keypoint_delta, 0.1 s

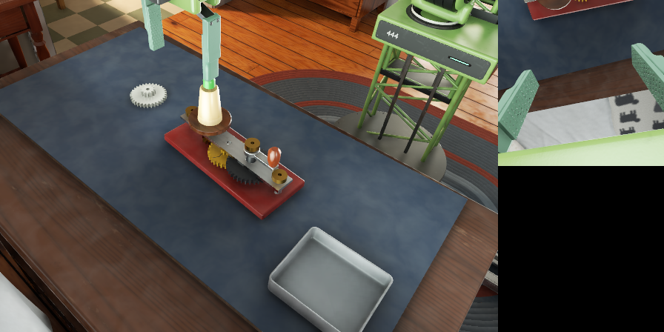R -81 324 525, 0 100 0, 76 0 -65, 104. Camera 606, 4 73 69, 100 -5 0

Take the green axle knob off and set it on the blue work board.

hold
